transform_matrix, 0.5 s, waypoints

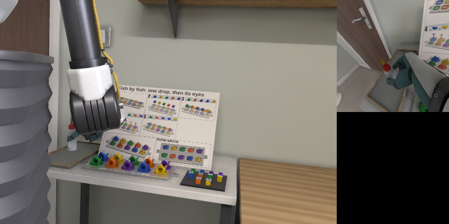R 480 -170 84, 22 76 -61, 96 -27 2, 14, tips 15 25 125, 15 65 126, 6 45 62, -10 42 56, -22 42 51. Base. Camera -623 -263 336, 97 -21 -13, -21 -98 6
matrix: 0.148 0.964 0.221 0.480 0.589 -0.265 0.763 -0.170 0.794 0.017 -0.607 0.084; gripper: 0.014; thumb: 0.015 0.025 0.125; index: 0.015 0.065 0.126; middle: 0.006 0.045 0.062; ring: -0.010 0.042 0.056; little: -0.022 0.042 0.051
base: 0.000 0.000 0.000

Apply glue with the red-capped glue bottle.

matrix: 0.140 0.968 0.208 0.481 0.550 -0.251 0.796 -0.165 0.823 0.003 -0.568 0.063; gripper: 0.000; thumb: 0.016 0.037 0.122; index: 0.016 0.055 0.123; ring: -0.010 0.042 0.057
